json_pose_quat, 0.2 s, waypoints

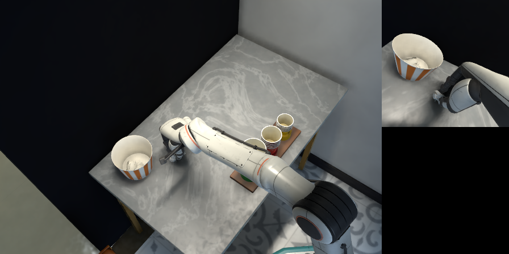R 720 -66 33, 1 1 -100, 96 -28 0, 3, tips 21 48 178, 35 71 178, 9 72 179, -14 57 94, -30 55 84. Base. Camera 179 341 1152, 42 -38 -82, -74 -66 -7
{"arm": {"position": [0.720, -0.066, 0.033], "rotation": [0.002, -0.800, -0.600, -0.005], "gripper": 0.003, "thumb": [0.021, 0.048, 0.178], "index": [0.035, 0.071, 0.178], "middle": [0.009, 0.072, 0.179], "ring": [-0.014, 0.057, 0.094], "little": [-0.030, 0.055, 0.084]}, "base": [0.000, 0.000, 0.000]}

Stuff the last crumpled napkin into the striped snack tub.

{"arm": {"position": [0.720, -0.066, 0.080], "rotation": [-0.002, -0.797, -0.603, -0.006], "gripper": 0.000, "thumb": [0.024, 0.075, 0.170], "index": [0.031, 0.060, 0.174], "middle": [0.008, 0.063, 0.173], "ring": [-0.014, 0.057, 0.090], "little": [-0.029, 0.056, 0.080]}}
